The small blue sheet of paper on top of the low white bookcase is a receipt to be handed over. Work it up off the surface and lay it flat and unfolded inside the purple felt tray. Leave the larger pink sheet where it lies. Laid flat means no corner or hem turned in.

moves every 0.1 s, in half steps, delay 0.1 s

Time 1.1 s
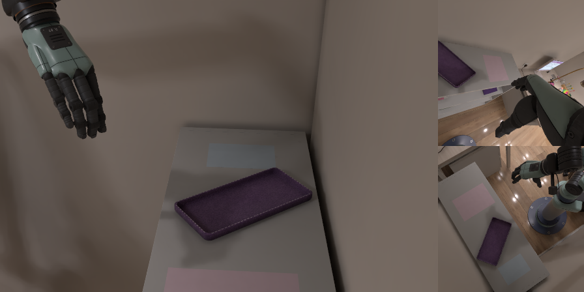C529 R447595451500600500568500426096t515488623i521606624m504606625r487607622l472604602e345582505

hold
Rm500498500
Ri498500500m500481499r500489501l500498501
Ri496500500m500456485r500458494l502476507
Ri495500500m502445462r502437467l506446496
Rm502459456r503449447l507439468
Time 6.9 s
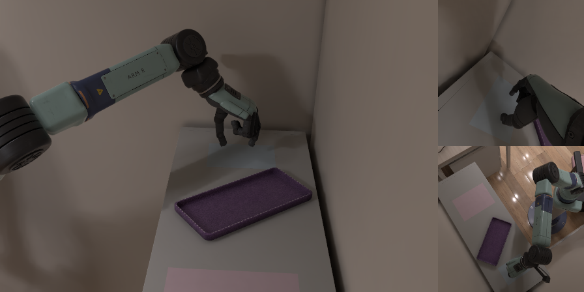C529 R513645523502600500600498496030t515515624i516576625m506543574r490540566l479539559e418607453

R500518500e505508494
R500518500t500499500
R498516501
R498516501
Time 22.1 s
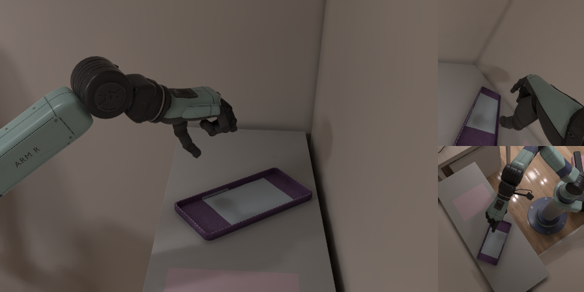C529 R499614467537590523580456540040t515509624i515585625m506543574r490540566l478539559e386626400

done
